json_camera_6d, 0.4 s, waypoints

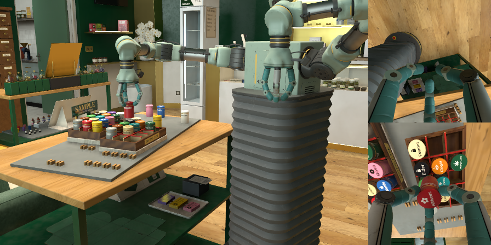R -241 -86 1541, 1 97 23, 44 21 -87, 37, tips 0 -27 146, 23 13 146, -23 13 146. L 287 -80 1099, 1 97 24, -31 23 -92, 26, tips 0 21 147, 18 -10 147, -18 -11 147. Base. Camera 470, 0 -97 -23
{"right": {"position": [-0.241, -0.086, 1.541], "rotation": [0.898, -0.109, 0.426, 0.440, 0.208, -0.874], "gripper": 0.037, "thumb": [0.000, -0.027, 0.146], "index": [0.023, 0.013, 0.146], "middle": [-0.023, 0.013, 0.146]}, "left": {"position": [0.287, -0.080, 1.099], "rotation": [0.950, 0.067, -0.306, -0.313, 0.225, -0.923], "gripper": 0.026, "thumb": [0.000, 0.021, 0.147], "index": [0.018, -0.010, 0.147], "middle": [-0.018, -0.011, 0.147]}, "base": [0.000, 0.000, 0.000]}

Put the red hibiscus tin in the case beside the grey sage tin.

{"right": {"position": [-0.256, -0.046, 1.424], "rotation": [0.930, -0.082, 0.359, 0.368, 0.210, -0.906], "gripper": 0.023, "thumb": [0.000, -0.013, 0.140], "index": [0.006, 0.002, 0.137], "middle": [-0.006, 0.003, 0.138]}, "left": {"position": [0.288, -0.080, 1.098], "rotation": [0.950, 0.067, -0.306, -0.313, 0.226, -0.922], "gripper": 0.026, "thumb": [0.000, 0.021, 0.147], "index": [0.018, -0.010, 0.147], "middle": [-0.018, -0.011, 0.146]}, "base": [0.000, 0.000, 0.000]}
